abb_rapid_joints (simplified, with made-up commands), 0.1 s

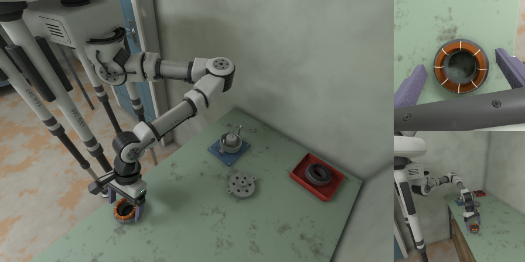R joints -24 91 101 137 108 59 -23, 467 -318 48, -2 -41 -91, -100 7 -1, 98. Torso joints 630. Base. Camera 751 -406 624, -29 61 -74, 90 44 1
MoveAbsJ [-23.8,90.6,101.4,137.1,107.8,59.1,-23.0], v10, fine, tool0;
g_MoveTo 98.1;
Set_torso [630.4];
Set_base [0.0,0.0,0.0];

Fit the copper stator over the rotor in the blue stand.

MoveAbsJ [-23.6,89.8,102.9,136.7,109.5,58.7,-23.2], v80, fine, tool0;
Set_base [0.1,0.0,0.0];
